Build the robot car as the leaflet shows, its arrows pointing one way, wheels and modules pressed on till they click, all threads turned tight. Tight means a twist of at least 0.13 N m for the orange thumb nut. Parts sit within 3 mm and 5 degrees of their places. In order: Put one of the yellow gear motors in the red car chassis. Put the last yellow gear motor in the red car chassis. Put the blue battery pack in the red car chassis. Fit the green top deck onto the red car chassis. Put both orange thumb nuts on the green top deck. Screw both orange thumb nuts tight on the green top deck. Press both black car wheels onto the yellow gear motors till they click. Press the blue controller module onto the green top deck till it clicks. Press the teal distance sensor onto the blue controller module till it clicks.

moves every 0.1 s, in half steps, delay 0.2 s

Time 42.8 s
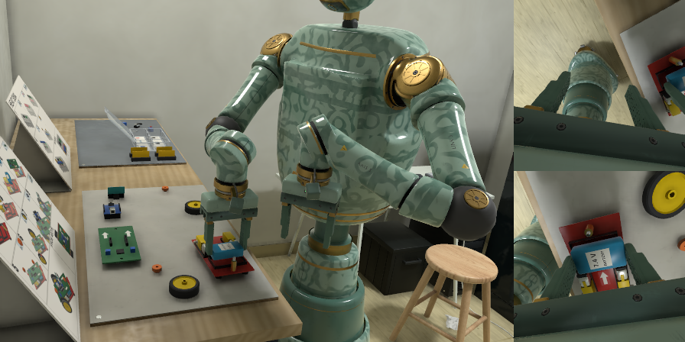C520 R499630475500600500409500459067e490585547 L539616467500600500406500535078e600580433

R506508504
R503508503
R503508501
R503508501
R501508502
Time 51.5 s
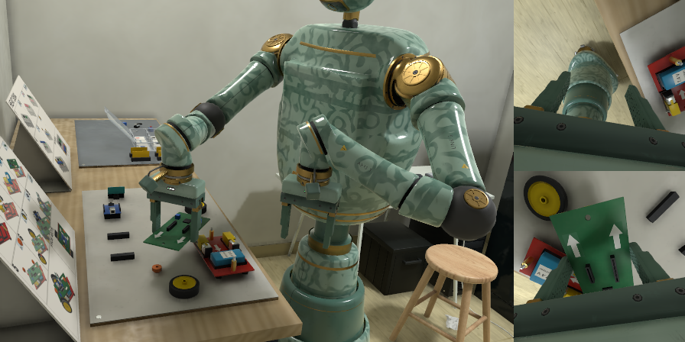C520 R473625476500600500402500522079e480577549 L539616467500600500406500535078e600580433

R528508489500442500500
R519514493499462498500
R509512496499482498500
hold
hold
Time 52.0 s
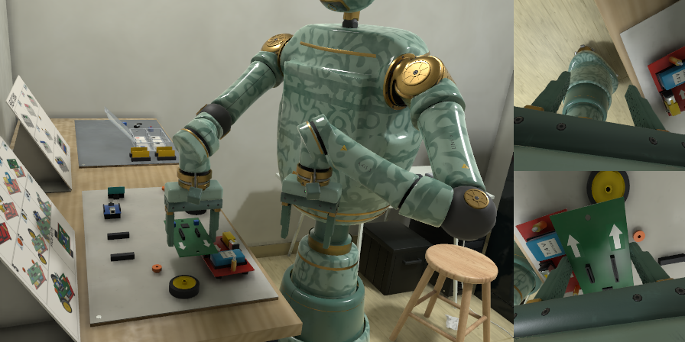C520 R481626472500600500408500461079e484577545 L539616467500600500406500535078e600580433

hold
R519498510
R542498520501498502500
R566500533
R576502537502498499500
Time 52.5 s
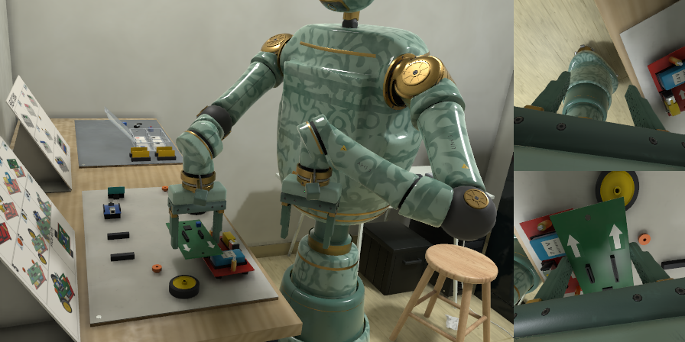C520 R486626474500600500409500459079e484580547 L539617467500600501406500535078e601580433

R563512532
R538522520
R516516509
hold
hold
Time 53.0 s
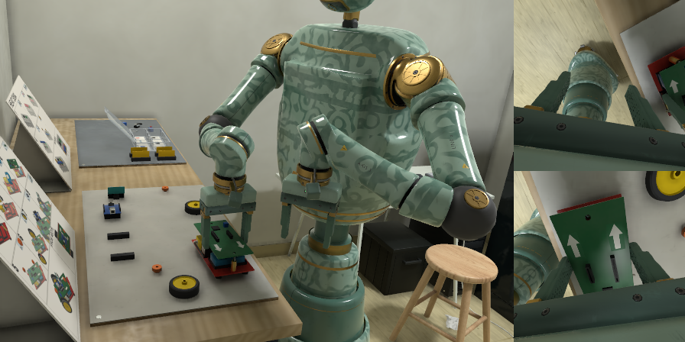C520 R499630480500600500409500458079e485585551 L539616467500600501406500535078e600580433

hold
R500500500
R500504500
R500508500
R500508500
R501498502
R501498502
